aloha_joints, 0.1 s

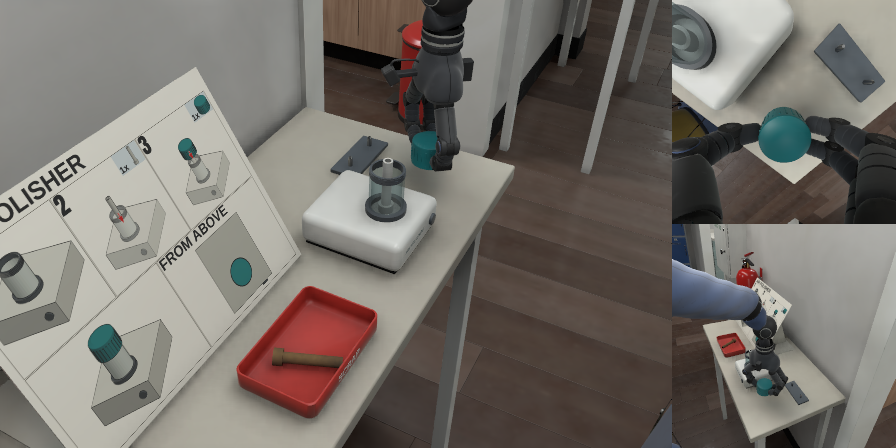R joints 141 17 -130 115 -50 35 -149, 662 -32 930, 1 1 -100, 88 -47 0, 49, tips 0 -37 164, 15 34 164, -15 34 164. Torso joints 454. Camera -1 685 1566, 61 -48 -63, -62 -78 0
[2.467, 0.299, -2.265, 2.004, -0.875, 0.613, -2.593, 0.32, 0.000, -0.037, 0.164, 0.015, 0.034, 0.164, -0.015, 0.034, 0.164, 0.454]

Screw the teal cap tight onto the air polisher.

[2.520, 0.263, -2.228, 1.968, -0.888, 0.706, -2.607, 0.22, 0.000, -0.030, 0.161, 0.015, 0.029, 0.161, -0.015, 0.030, 0.163, 0.454]
